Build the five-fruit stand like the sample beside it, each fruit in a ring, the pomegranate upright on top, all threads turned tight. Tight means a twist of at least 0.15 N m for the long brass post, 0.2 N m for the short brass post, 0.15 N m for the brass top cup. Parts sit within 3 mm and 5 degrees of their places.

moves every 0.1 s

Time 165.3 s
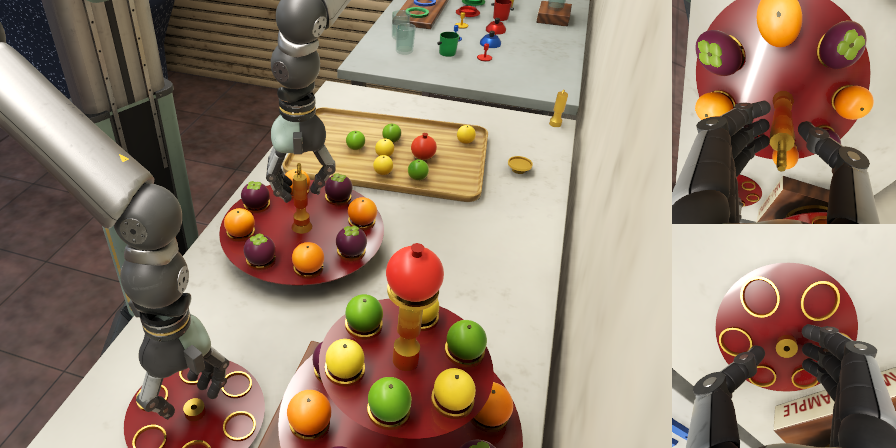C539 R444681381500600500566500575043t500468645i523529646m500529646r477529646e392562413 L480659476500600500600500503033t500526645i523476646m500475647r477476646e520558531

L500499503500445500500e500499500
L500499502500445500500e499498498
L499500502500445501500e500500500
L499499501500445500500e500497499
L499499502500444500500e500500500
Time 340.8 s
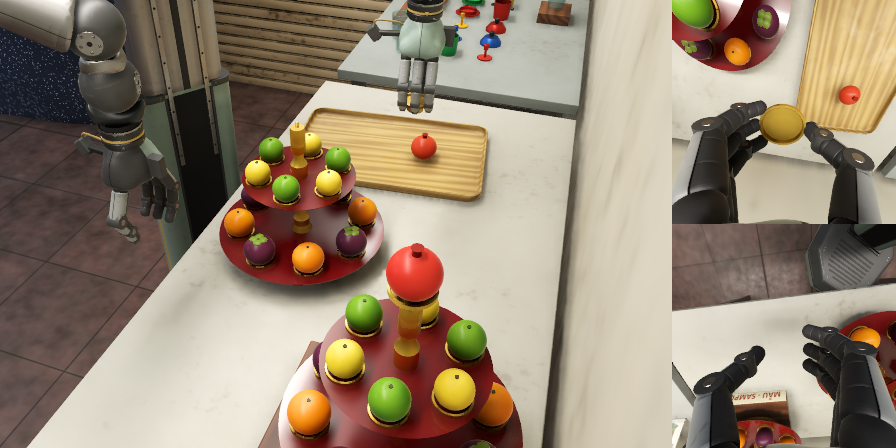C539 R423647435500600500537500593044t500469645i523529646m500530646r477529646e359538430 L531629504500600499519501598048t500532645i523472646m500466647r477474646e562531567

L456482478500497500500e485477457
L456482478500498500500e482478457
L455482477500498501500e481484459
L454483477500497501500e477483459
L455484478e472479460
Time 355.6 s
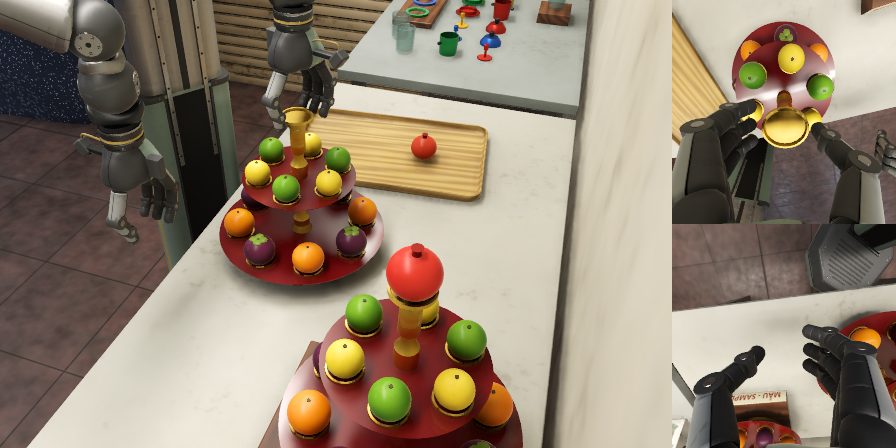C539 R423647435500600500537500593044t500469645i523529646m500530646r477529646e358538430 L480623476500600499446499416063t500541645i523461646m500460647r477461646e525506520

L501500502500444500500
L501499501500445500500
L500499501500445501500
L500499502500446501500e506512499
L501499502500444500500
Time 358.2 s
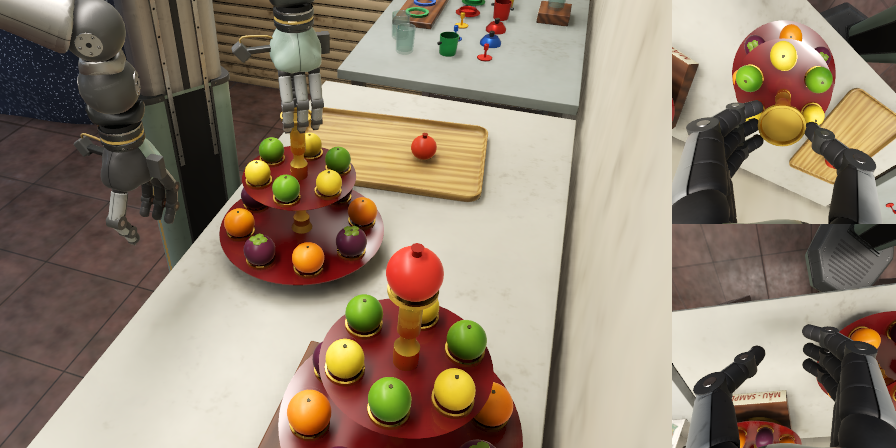C539 R423647435500600500537500593044t500469645i523529646m500530646r477529646e359538430 L480623477500600500478500598050t500532644i523468646m500464647r477469646e535524520

L500499502500512500500t500493499m500508499r500504500
L501499501500524500500i500504500m500509499
L501499501500538500500t500493499i500504500m500510499r500503500e497491500
L500499502499550500500
L500499502499555500500t500492499e495488500
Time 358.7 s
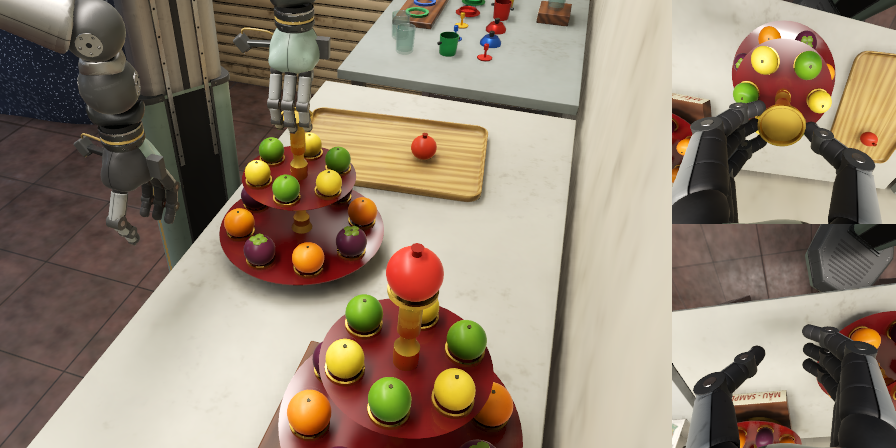C539 R423647435500600500537500593044t500469645i523529646m500530646r477529646e359538430 L481623477500600499531501595049t500531644i523471647m500465647r477473646e534521520

L500500502500556499500i500503499
L500500502500555499500
L500499502500556500500e494488500
L500500503500556500500
L499500503500555500500
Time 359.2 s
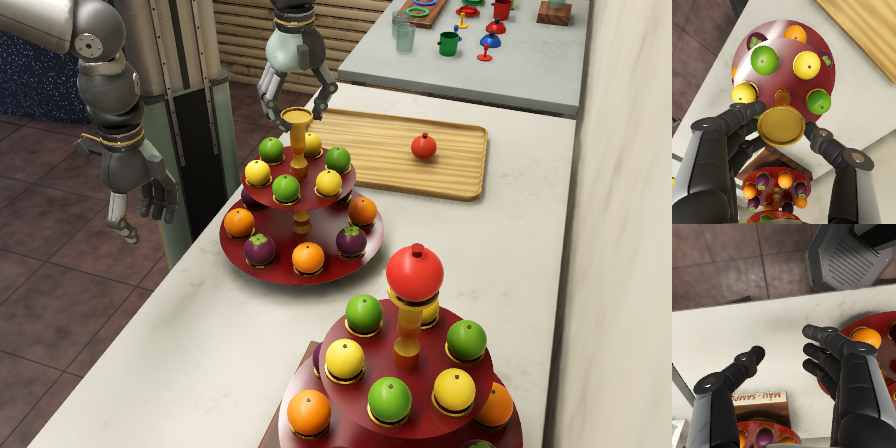C539 R423647435500600500537499593044t500469645i523529646m500530646r477529646e358539430 L481623476500600499595500531049t500531645i523471646m500464647r477473646e530514520

L499499504500556500500e492488499
L500500504500556499500e491486499
L500500504500556499500e490487499
L500500504500556500500e491487500
L500500504500556500500
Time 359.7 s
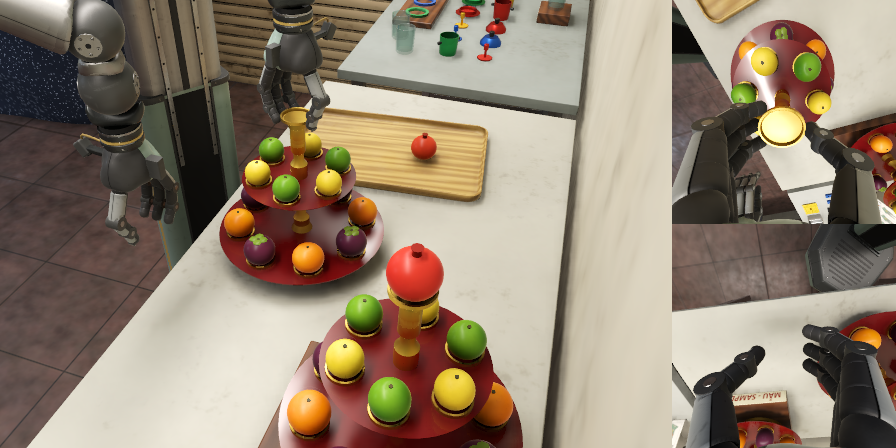C539 R422647435500600500537499593044t500469645i523529646m500530646r477529646e358538430 L480623476500600499567499426049t500532645i523472646m500465647r477473646e526507519

L501500505500555499500
L501500505501555499500i500500501m500509498
L501500504501555499500i500501500e488488499
L501500504500555500500e487488499
L502500504500555500500e487488499
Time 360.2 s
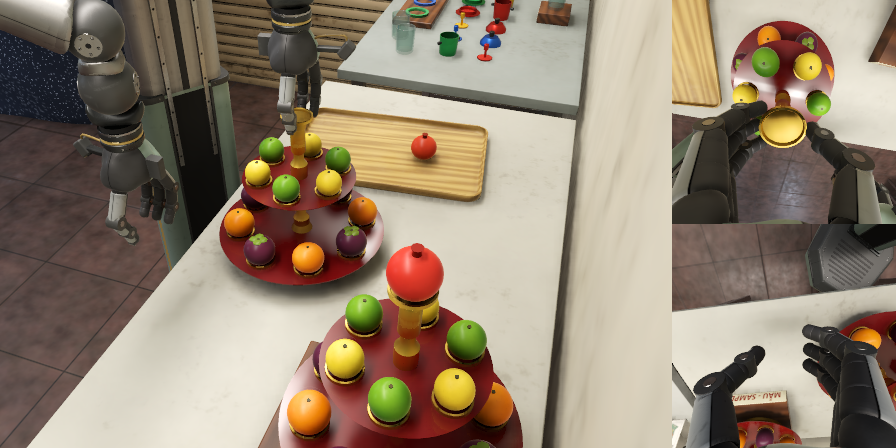C539 R422647435500600500537499593044t500469645i523529646m500530646r477529646e359538430 L480623476500600499470499405049t500533645i523473646m500466647r477474646e520500519

L502500504500555499500
L502500504500555499500
L502500503500555499500e495498499
L502500503500555499500
L502500503500556499500e500502499
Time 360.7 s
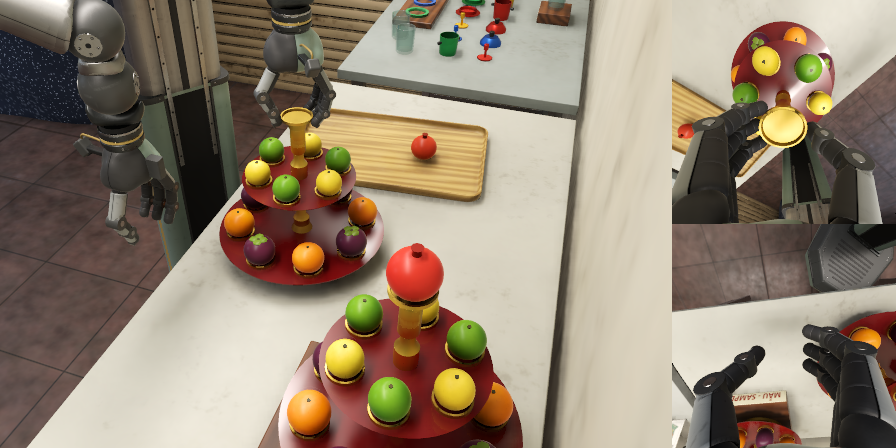C539 R422647435500600500537500593044t500469645i523529646m500530646r477529646e359538430 L480623476500600499403499478049t500533645i523473646m500467647r477474646e515496519

L502500503500555499500
L502500503500555499500e502503499
L501499503500553499500t500493499m500505499
L501500502500544500500t500498500m500502500
L501500502500532500500t500501500i500501500m500501500
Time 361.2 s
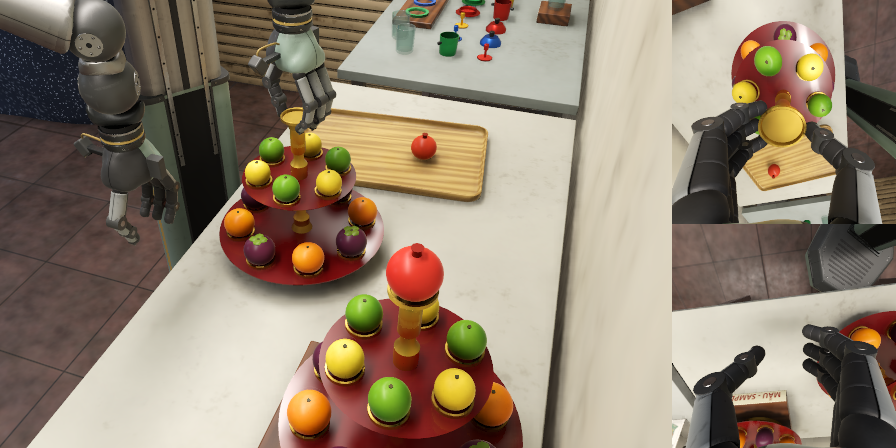C539 R423647435500600500537500593044t500469645i523529646m500530646r477529646e359538430 L480623477499600499426500568049t500532645i523472646m500465647r477474646e514495519

L501499502500517499500i500499500m500501500r500499500
L501499502500504499500t500502500m500499500r500498500
L500500502500489500500i500499500
L500500502500476501500t500504500i500497500m500497500r500496500
L500499501499461501500t500507500i500490500m500494500r500491500
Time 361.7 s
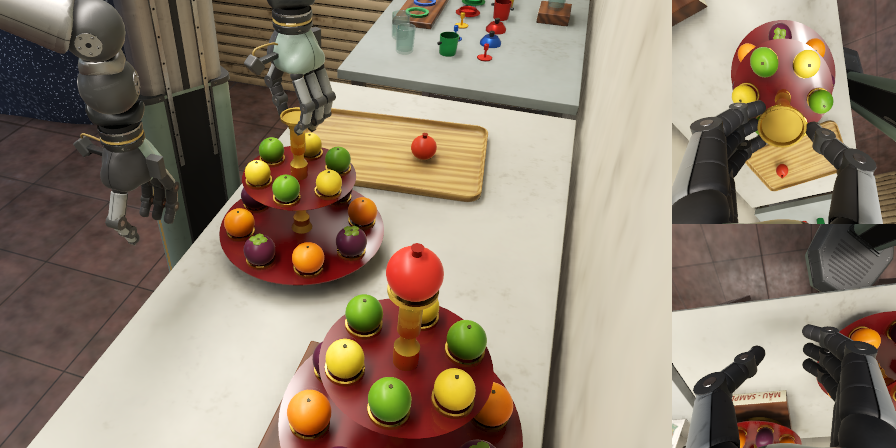C539 R422647435500600500537500593044t500469645i523529646m500530646r477529646e359539430 L480623477500600500424500565053t500535645i523470646m500464647r477472646e515496519

L500499501499450500500i500489500m500494500r500489500
L500499501500446500500i500492501m500496500
L500499501500445500500i500497500m500499499
L500499501500444500500m500501500e510513498
L501499501500444501500m500502500
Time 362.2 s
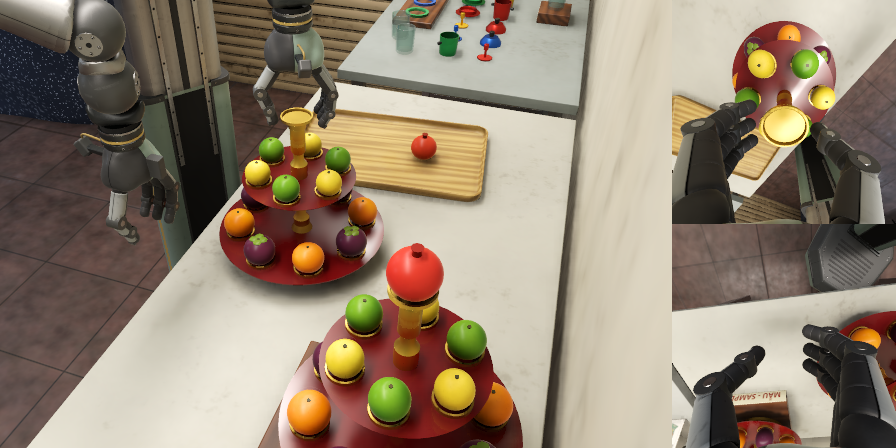C539 R423647435500600500537500593044t500469645i523529646m500530646r477529646e359538430 L480623477500600499404500472064t500541645i523461647m500459647r477461646e522503519

L501499501500446501500
L501500501500445500500m500501500e509513499
L500500501500444500500
L500499501500444500500
L501499501500445500500e508512500
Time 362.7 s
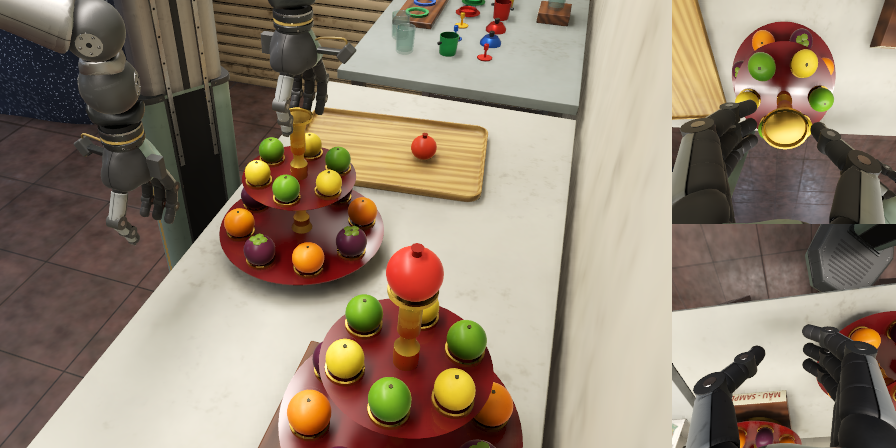C539 R423647435500600500537500593044t500469645i523529646m500530646r477529646e359538430 L481623476500600499475500403063t500541645i523461646m500460647r477461646e527510519

L501499501500445501500
L500499502500445501500
L501499502500445500500e506512499
L501500502500444500500
L500500502500445500500
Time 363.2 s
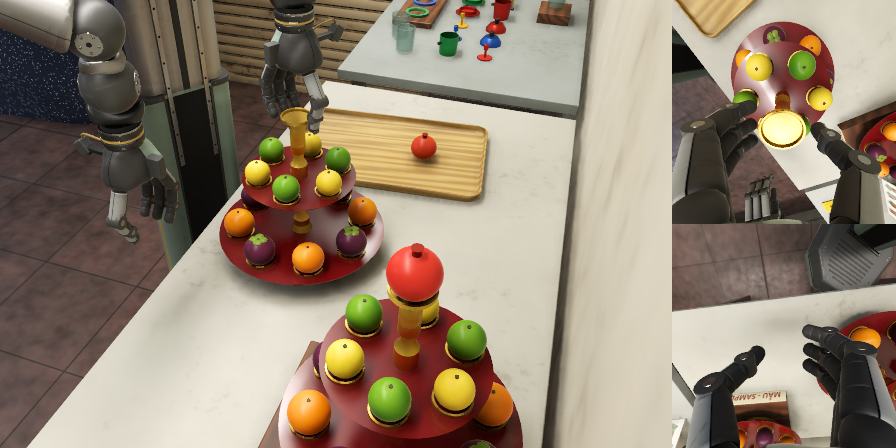C539 R423647435500600500537500593044t500469645i523529646m500530646r477529646e359538430 L481623476500600499563499423063t500541645i523461646m500460647r477461646e531517519

L500500502500445501500e505512500
L501499502500445501500
L501499503500445500500
L500499503500444500500e499501499
L500499502500444501500e497497499
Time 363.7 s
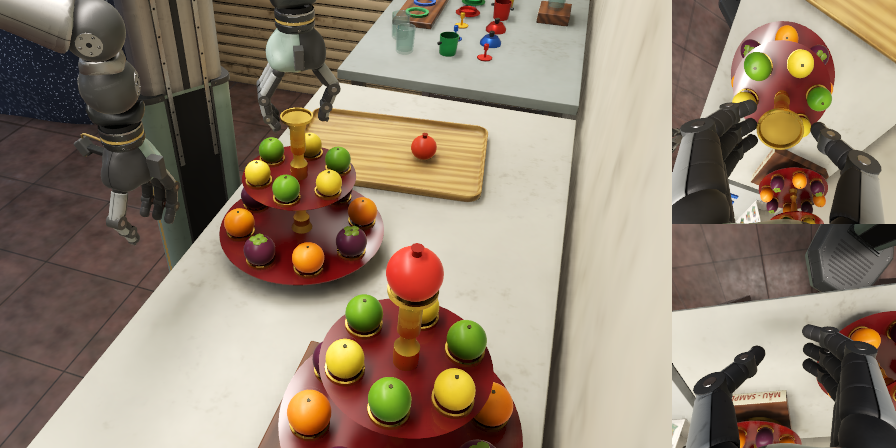C539 R423647435500600500537500593044t500469645i523529646m500530646r477529646e358539430 L481623477500600499597500525063t500541645i523461646m500460647r477461646e533521520

L499499502500445501500e499501499
L499500502500446501500e499500499
L500500502500445500500
L500499502500444500500e502508499
L500499502500447501500t500498500i500502501m500502500r500502501
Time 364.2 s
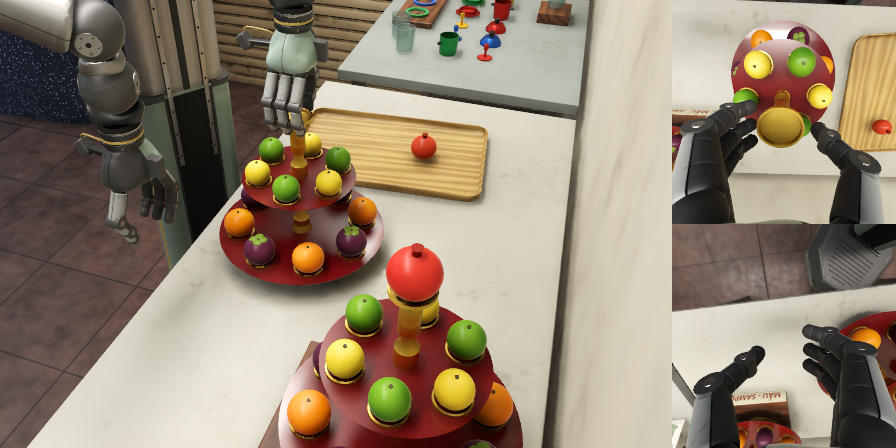C539 R422647435500600500537500593044t500469645i523529646m500530646r477529646e359538430 L481623477500600500527500596063t500541645i523461646m500460647r477461646e534522519

L500499502500456501500t500495500i500505501m500505500r500505501e501504500
L500500502500469500500t500491500i500509500m500509500r500509500e496492499
L500499501500483500500t500489500i500511500m500511500r500511500
Lt500499500i500501500m500501500r500500499
Lt500499499i500499499m500501499r500499499
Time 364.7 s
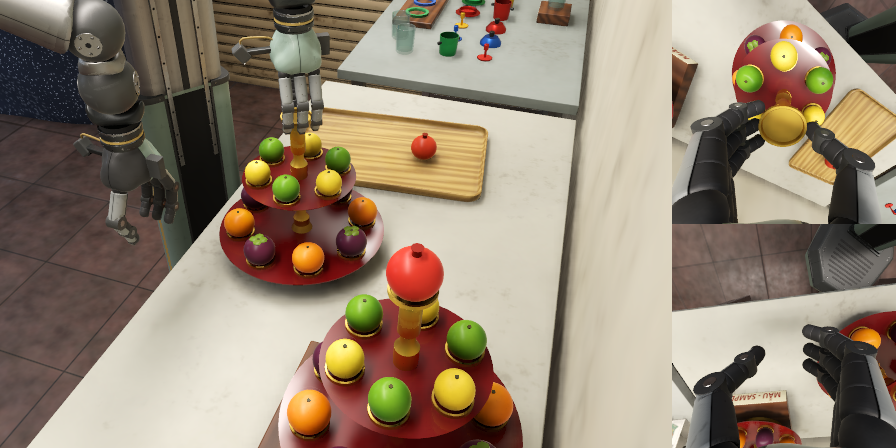C539 R422647435500600500537499593044t500469645i523529646m500530646r477529646e358538430 L480623477500600500477500597050t500533645i523470647m500466647r477470647e533522519

Lt500497499i500499499m500502499r500499500
Lt500494498i500502499m500504499r500502500
hold
L500499502500502500500t500492499i500505500m500508499r500505500
L500499502499512500500
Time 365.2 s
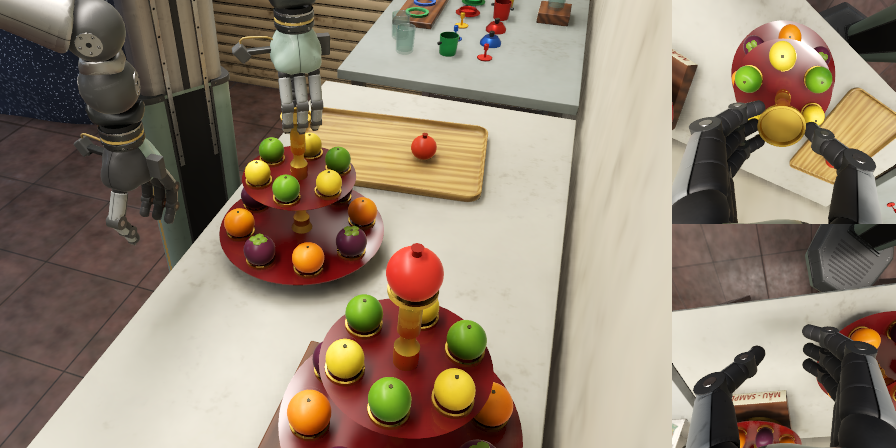C539 R423647435500600500537500593044t500469645i523529646m500530646r477529646e359538430 L480623477500600500479500598049t500532644i523470646m500465647r477470646e534522519

L501499502499524500500m500509499
L501499502500538499500t500492499i500504500m500510499r500503500e495490499
L501499502500550499500
L500499502500554500500i500505499e494487500
L500499502500555500500
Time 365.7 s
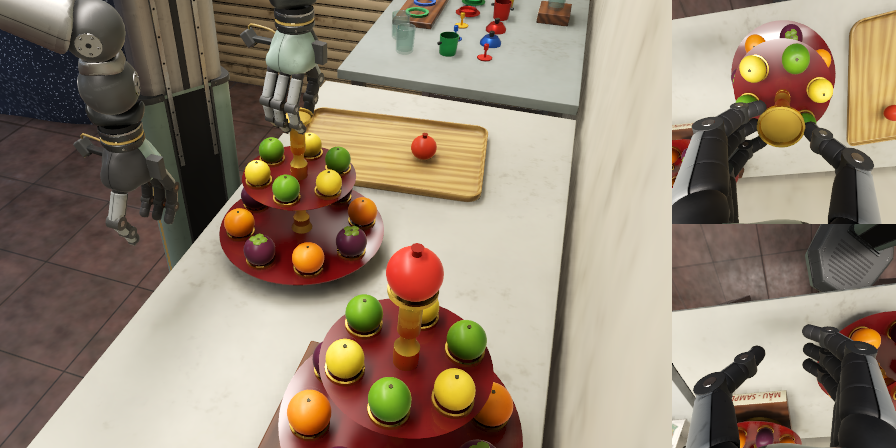C539 R422647435500600500537499593044t500469645i523529646m500530646r477529646e358539430 L481623476500600500559500580048t500531645i523471647m500465647r477474646e531517520

L500499502500555500500
L500499503500555500500e492488499
L500499503499556500500
L500499503499556500500
L500499503500556499500e490489498
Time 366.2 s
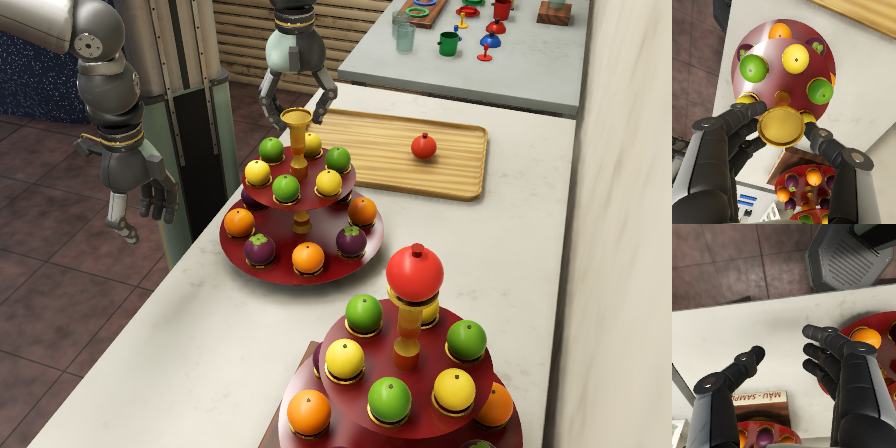C539 R422647435500600500537499593044t500469645i523529646m500530646r477529646e358538430 L481623476500600499600500500048t500531645i523472646m500465647r477474646e528510520

L500499504500555499500
L500499504500556500500e489487499
L500500504501555500500e488487499
L501500504500555499500i500501499r500501499e488487499
L501499504500556499500e488488499
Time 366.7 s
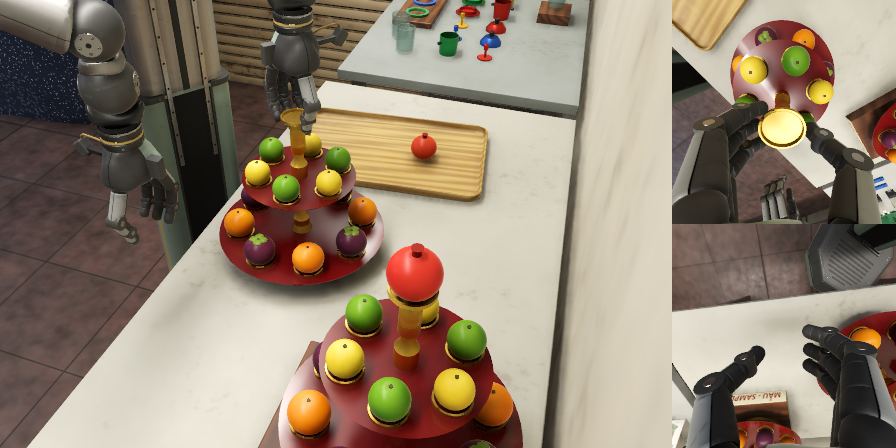C539 R422647435500600500537499593044t500469645i523529646m500530646r477529646e359538430 L481623476500600499541499409048t500532645i523473646m500466647r477474646e522503519

L501499504500555500500e488489499
L501500504501555500500
L501499504500555499500
L501499504500556499500e492495499
L501500504500555499500e496498499
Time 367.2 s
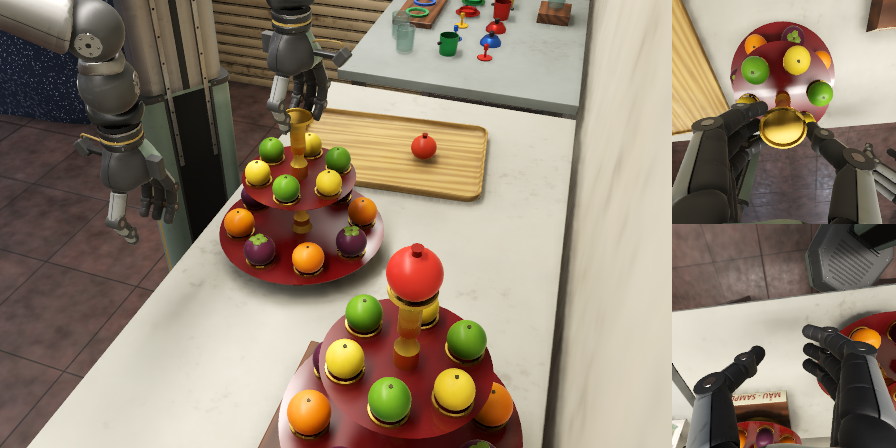C539 R422647435500600500537499593044t500469645i523529646m500530646r477529646e359538430 L480623476500600499442499418048t500533645i523473645m500467647r477474646e516497519

L501500504500556500500e499501499
L502499504501556500500e499501499
L502499504500555499500e501502499
L502500504500555499500e499501498
L502500503500556499500e496499498
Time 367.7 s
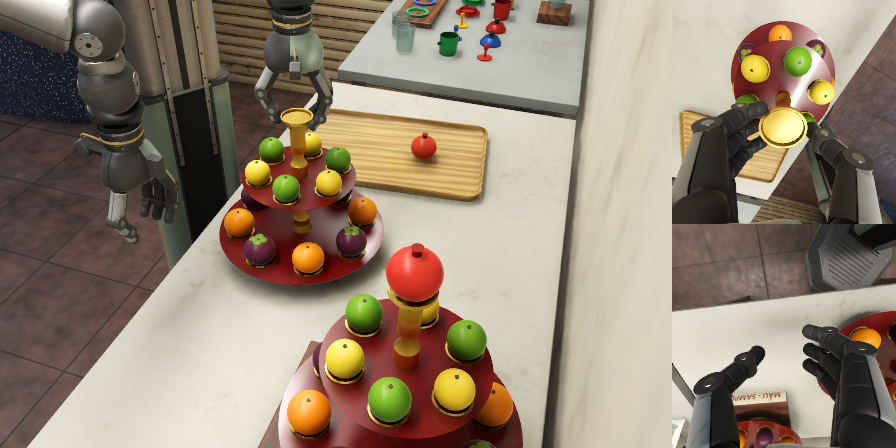C539 R422647435500600500537500593044t500469645i523529646m500530646r477529646e359538430 L480623476499600500400499509048t500533645i523473645m500467647r477474646e516497519

L502499503500556499500e498500499
L502499503500553499500t500493498i500500501m500505499
L501500503500543500500t500498500i500501500m500502500
L501499503500531500500t500501500i500500499m500501500
L501499503500517500500i500500499m500500499r500499500
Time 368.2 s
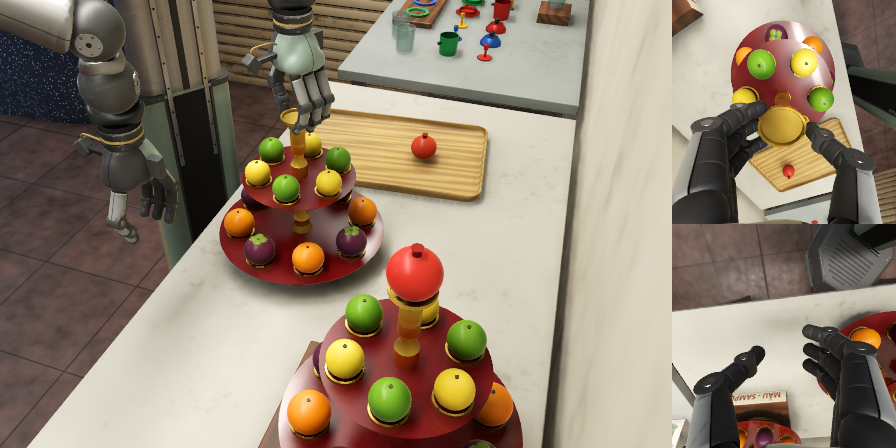C539 R423647435500600500537500593044t500469645i523529646m500530646r477529646e359538430 L480623477499600500434500575050t500533645i523472646m500466647r477474646e513495519

L501500502499504500500t500502500i500499500m500500499r500498500
L500499502499489500500m500499500
L500499502500476500500t500504500i500497500m500497500r500496500
L500499501500462500500t500507500i500492500m500494500r500491500
L500499501500450500500i500489501m500494500r500489501
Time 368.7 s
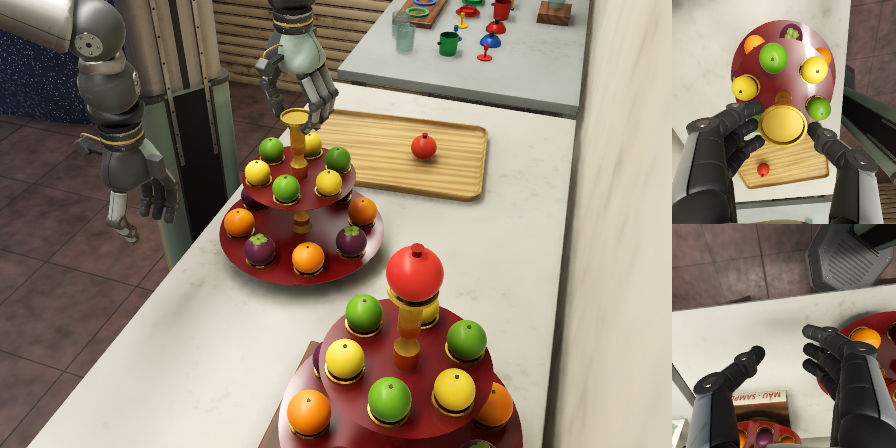C539 R423647435500600500537500593044t500469645i523529646m500530646r477529646e359538430 L480623477500600499410500545058t500538645i523466646m500462647r477468646e516497519

L500499500500446500500i500492501m500497500
L501500501500445500500e511512499
L500499501500446500500i500499500m500501500
L500499501500445500500
L501499501500446500500r500499500
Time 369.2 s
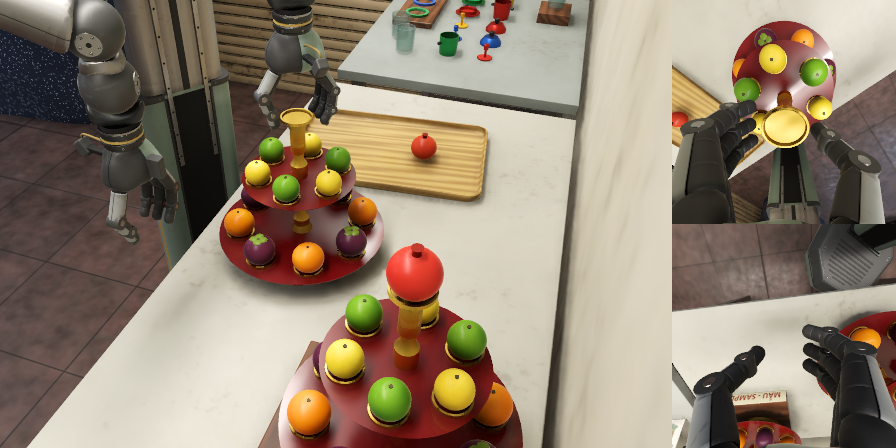C539 R422647435500600500537500593044t500469645i523529646m500530646r477529646e359539430 L480623476500600500416500446063t500541645i523460647m500460647r477462647e522504519

L501499501500445500500e511512500
L501499502500445501500
L500500502500446501500
L501500501500445500500e507513499
L501499501500446500500
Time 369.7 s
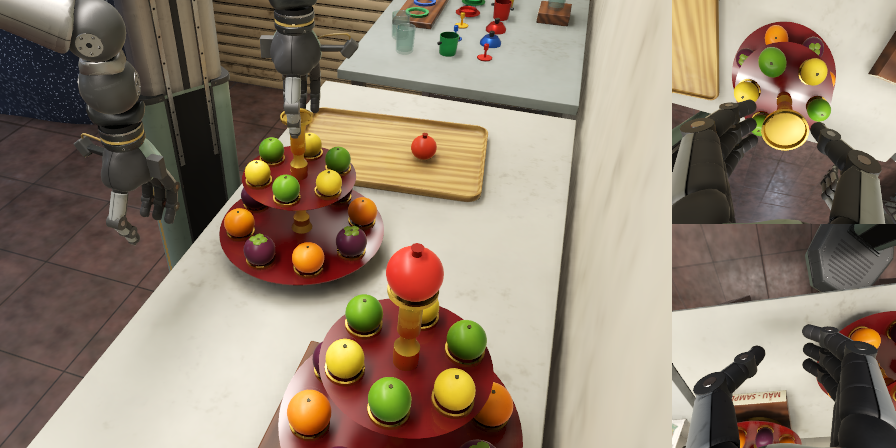C539 R423647435500600500537500593044t500469645i523529646m500530646r477529646e359539430 L481623476500600500503500400063t500541645i523460647m500460647r477461647e528511519

L500499502500445500500
L500500502500448500500t500498500i500502500m500502500r500502500
L501499501500457500500t500495500i500505500m500505500r500505500e504508499
L501499502500469500500t500491500i500509500m500508500r500509500
L500500502500483500500t500489500i500511500m500511500r500511500
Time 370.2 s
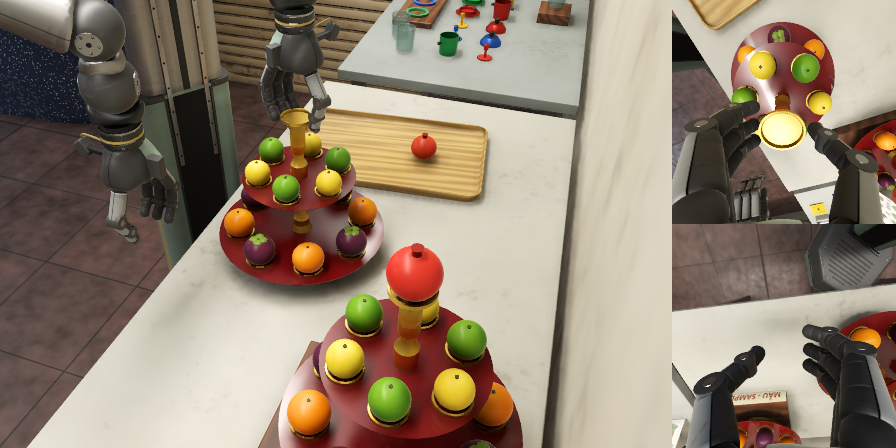C539 R423647435500600500537500593044t500469645i523529646m500530646r477529646e359538430 L481623476500600500573500431053t500536645i523466647m500465647r477467647e531516519

Lt500492500i500507500m500507500r500506500
Lt500497499i500501500m500502499r500501500
Lt500495498i500500499m500504498r500500499
Lt500493498i500501499m500505498r500501499
hold
L500498502500502500500t500489498i500504500m500509499r500504500
L500498502500514500500t500483496i500507499m500513498r500508499
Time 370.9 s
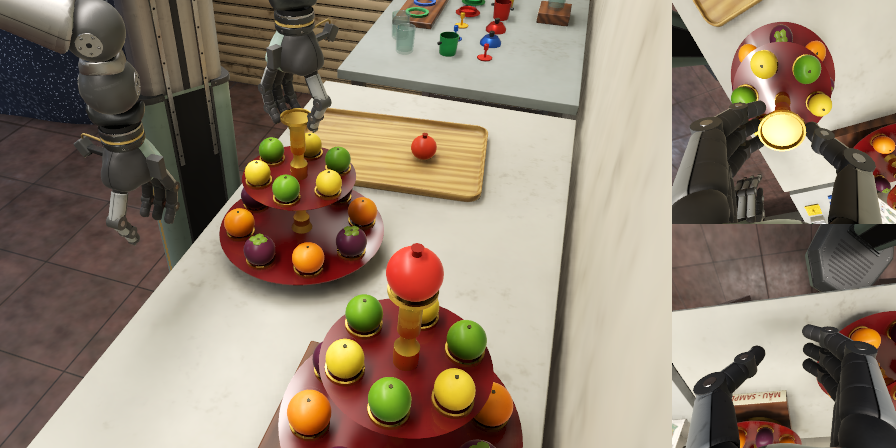C539 R423647435500600500537500593044t500469645i523529646m500530646r477529646e359538430 L481624476500600500573500432048t500532645i523472646m500466647r477471646e531516519

L499498502500529500500t500481495i500507499m500514498r500509499
L499498503500543500500t500480494i500507498m500515497r500509498
L499498503500552500500i500505499m500516497e493487500
L499498504500555500500t500480494i500503499m500515497
L499498504500556500500i500502500
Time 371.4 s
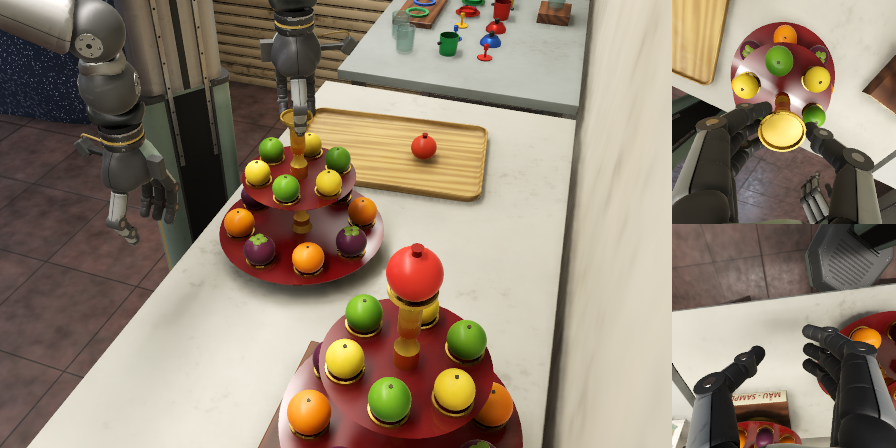C539 R423647435500600500537499593044t500469645i523529646m500530646r477529646e358538430 L481624476500600499503499400046t500531645i523478645m500468647r477474646e528511519

L499498505500556500500e490486500
L499498505500556500500
L500498506500556499500
L500498506500554499500
L501498506500547500500
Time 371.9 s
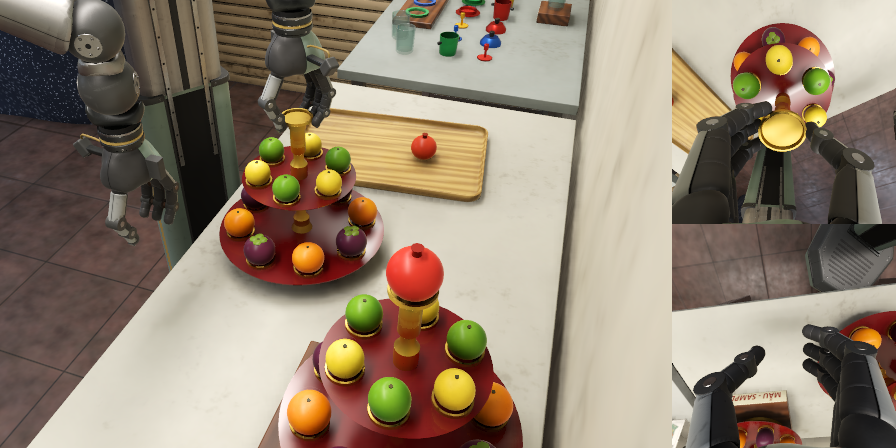C539 R422647435500600500537499593044t500469645i523529646m500530646r477529646e358538430 L480624475500600499415500447045t500531645i523478645m500468647r477474646e523505519

L502498506500538500500e492490501
L502498506501527500500
L502497506501518499500
L503497506500511499500
L503497505500507500500
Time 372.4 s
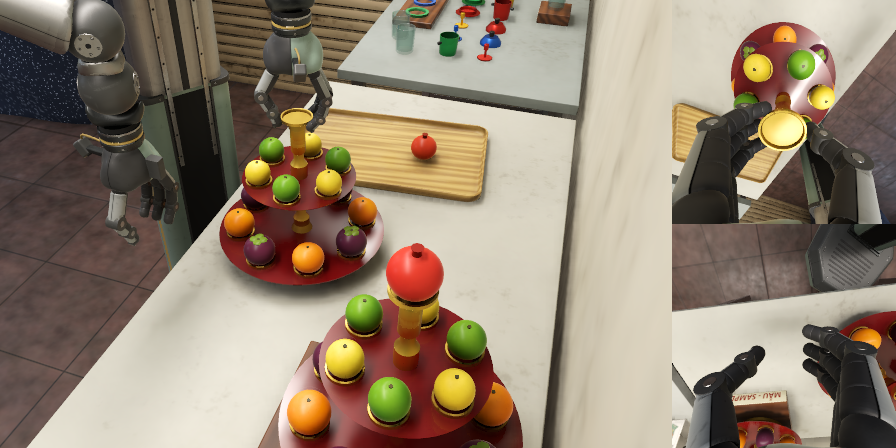C539 R422647435500600500537499593044t500469645i523529646m500530646r477529646e359538430 L480624476500600499401500489045t500531645i523477645m500469647r477476646e520501519

L503497505
hold
hold
L502497504500506500500
L502497504500511500500
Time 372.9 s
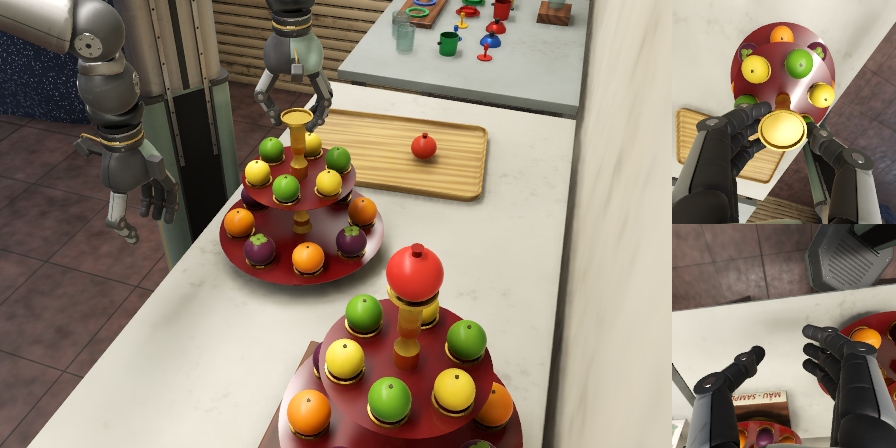C539 R422647435500600500537499593044t500469645i523529646m500530646r477529646e359538430 L480624476499600499400499494045t500531645i523477645m500469647r477476646e520501519

L502497504500510499500i500504499m500513497r500504499
L502497504500507499500
hold
hold
L501499502
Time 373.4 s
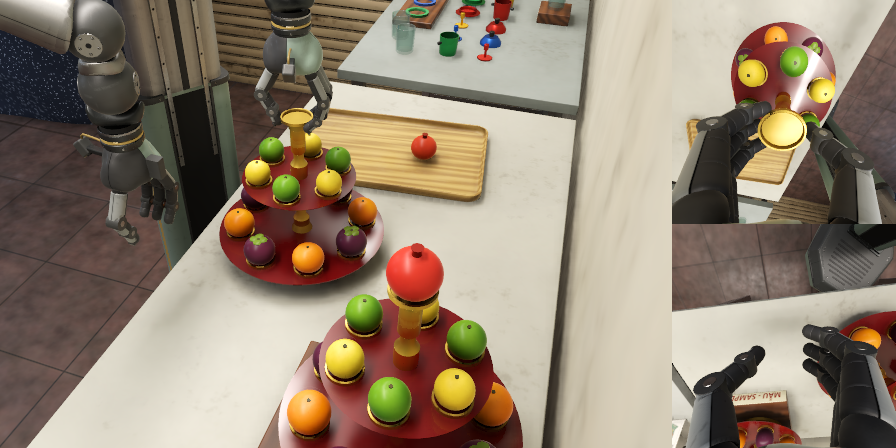C539 R422647435500600500537499593044t500469645i523529646m500530646r477529646e359538430 L480624476500600499400500507045t500531645i523477645m500469647r477476646e519500519

hold
hold
hold
L500499502
hold
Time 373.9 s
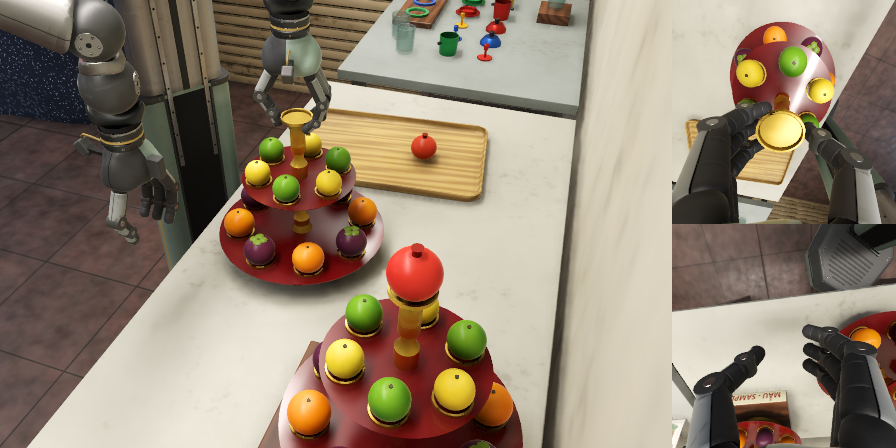C539 R423647435500600500537500593044t500469645i523529646m500530646r477529646e359538430 L479625476500600499400500507042t500528644i523478645m500469647r477476646e518501518

hold
hold
L500499502
Lt500484495i500505498m500514497r500505499
Lt500483495i500507498m500517496r500507498
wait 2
Lt500491498i500503499m500509499r500503500
Lt500499500i500499500m500501500r500500501
Lt500501500m500499500r500499500
Li500498500m500499500r500499500
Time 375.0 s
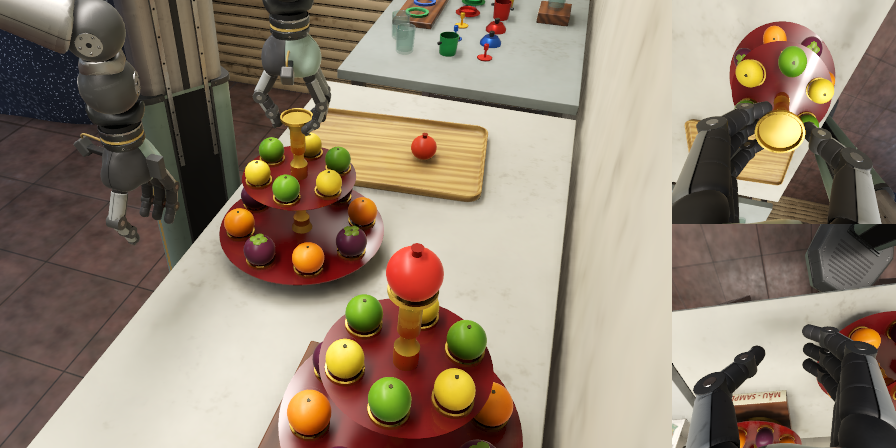C539 R423647435500600500537500593044t500469645i523529646m500530646r477529646e359538430 L479625476500600499400500507044t500529644i523477645m500467647r477476646e518501518

Lt500500499m500499500r500498500
Lt500500499i500498500m500499500r500498500
Lt500504500i500495500m500496500r500495500
Lt500509500i500486500m500492499r500487500
Lt500515501i500482501m500488499r500485501
Lm500491500r500487501
Lt500508501i500492501m500496500
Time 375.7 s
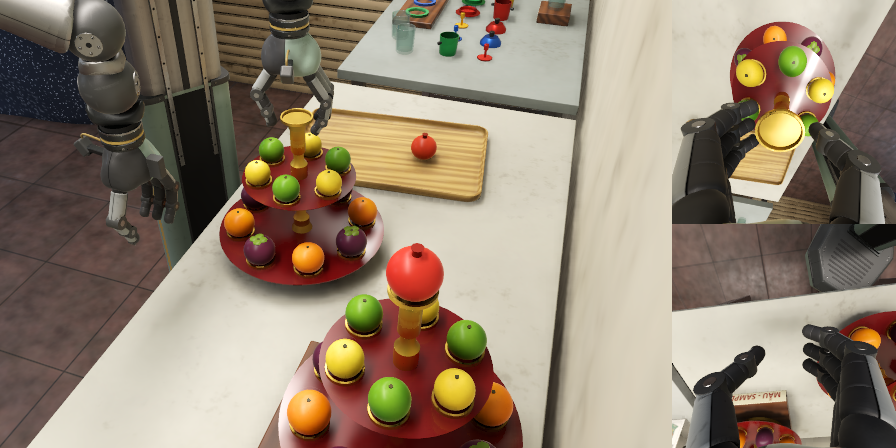C539 R423647435500600500537500593044t500469645i523529646m500530646r477529646e359539430 L479625476500600499400500507063t500539644i523463646m500458646r477463646e518501518

Lm500501500
L502492502
L505477505
L510471511500499500500
L517478519500496500500
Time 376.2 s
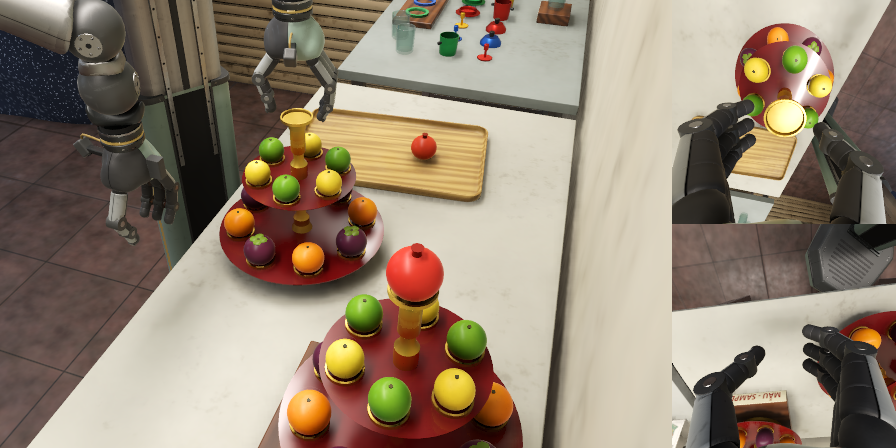C539 R423647435500600500537499593044t500469645i523529646m500530646r477529646e359539430 L481619477500600499400500507069t500544645i523458646m500457647r477459647e520496523

L524491529500492500500t500501500i500499500m500499500r500498500
L530504536500489500500
L534513539501486500500
L534519539501485501500i500499500e543526527
L533522539500483500500e548537530
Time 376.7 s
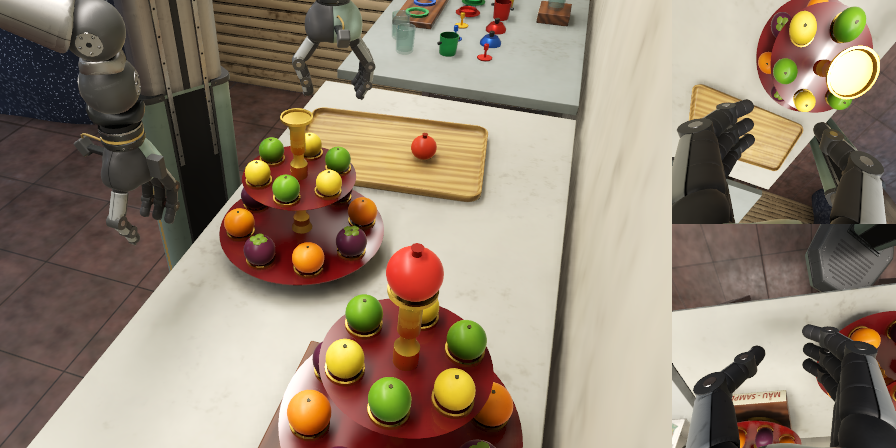C539 R423647435500600500537500593044t500469645i523529646m500530646r477529646e359539430 L497620496500600500401500485070t500544645i523457646m500457646r477457647e537499538

L533524539500482500500e546543534
L532525538500482500500e542548538
L530526537500482500500e537553542
L530528536500481499500e531551546
L530529535500480499500e522543547
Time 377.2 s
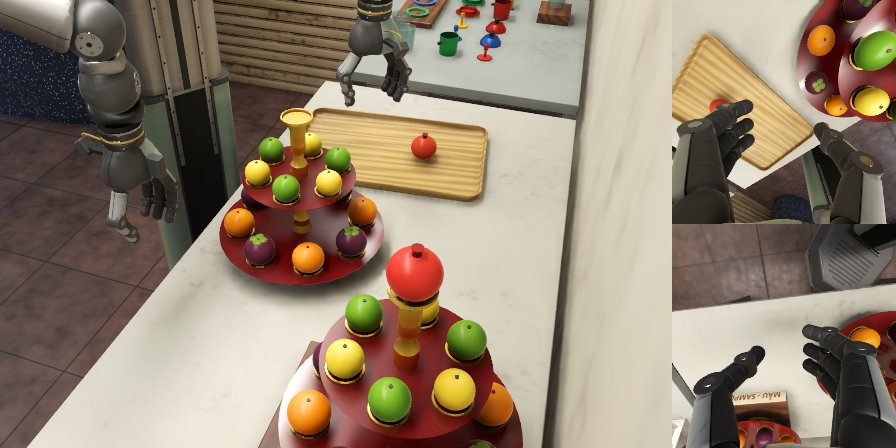C539 R423647435500600500537500593044t500469645i523529646m500530646r477529646e358538430 L514634516500600500412499452070t500545645i523457646m500457646r477457647e560525561

L529529535500481500500e515537550
L529529535500482500500e509532549
L529530535500482500500e505530551
L529531533500482500500e501527549
L528531533500483499500e496525545
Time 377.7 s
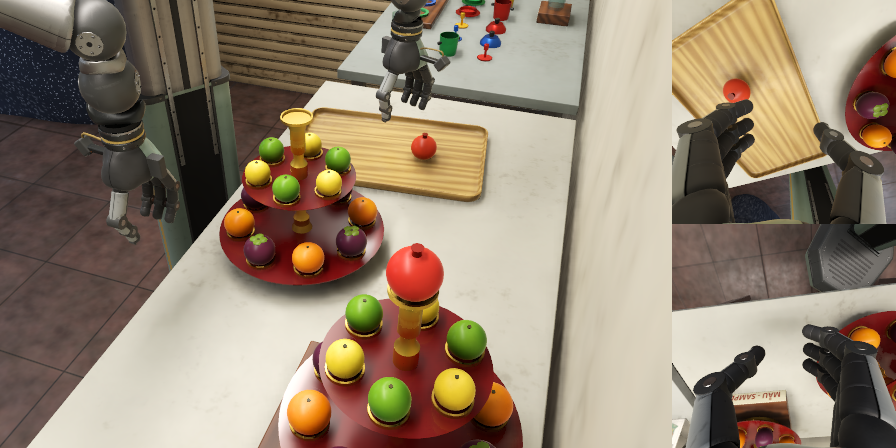C539 R423646435500600500537500593044t500469645i523529646m500530646r477529646e358539430 L530651535499600500434500425070t500545645i523457646m500457646r477457647e564542589

L528532533500485499500e494521543
L527532533500486500500
L525530529500488500500
L519524523500492500500
L512515515499496499500
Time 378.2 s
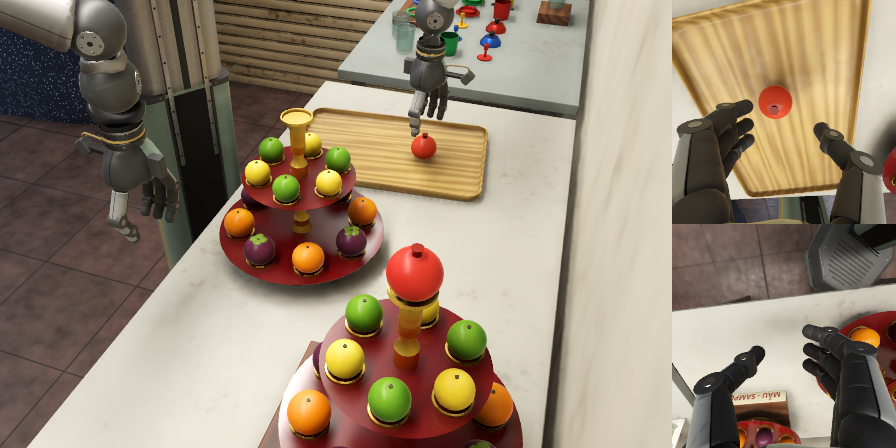C539 R423646436500600500537500593044t500469645i523529646m500530646r477529646e359539430 L544668551499600501454500411070t500545645i523457646m500457646r477457647e561550607

L506508508
L503505506500500500500
L502504505
hold
hold
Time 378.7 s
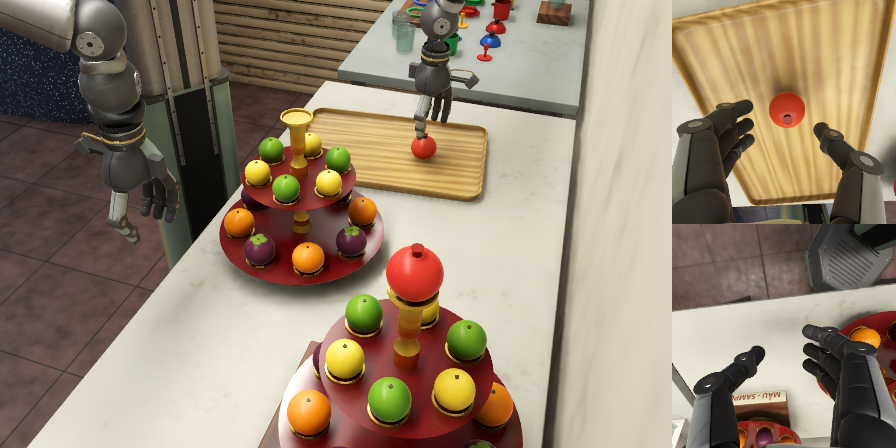C539 R423647435500600500537500593044t500469645i523529646m500530646r477529646e359539430 L547671554499600501455500411070t500545645i523457646m500457646r477457647e560550610

hold
hold
hold
L499499499
L498499499
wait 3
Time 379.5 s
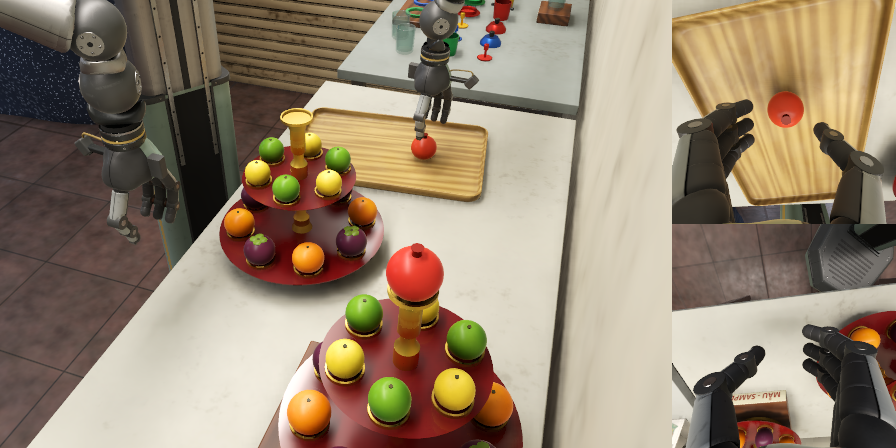C539 R423647435500600500537500593044t500469645i523529646m500530646r477529646e359539430 L546671554500600500455500411070t500545645i523457646m500457646r477457647e560551609

L498510500
L497521500499499499500
L497526500
L499525500t500498500i500502500m500502500r500502500
L500521499t500495500i500505500m500505500r500505500e501512491
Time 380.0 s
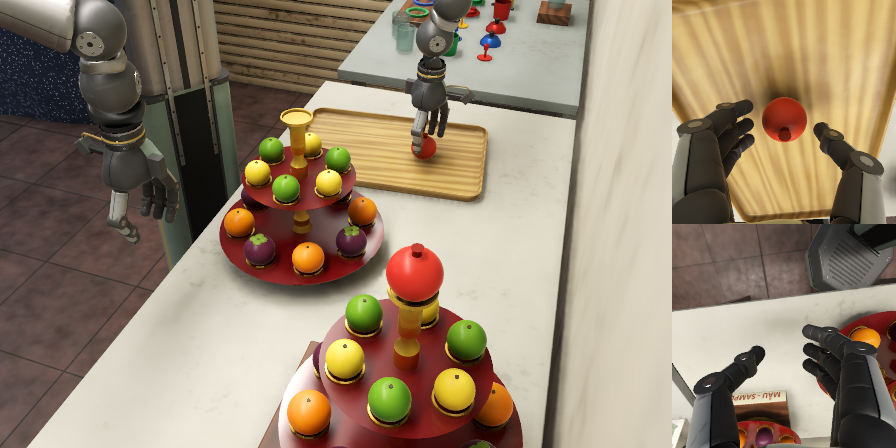C539 R423647435500600500537500593044t500469645i523529646m500530646r477529646e359539430 L546681554500600500455500411070t500544645i523457646m500457646r477457647e561555604

L499515500t500491500i500509500m500509500r500508500
L499508501t500489500i500511500m500511500r500511500
Lt500488500i500512500m500512500r500512500
Lt500488500i500512500m500512500r500512500
Lt500499500i500499500m500501500r500499500
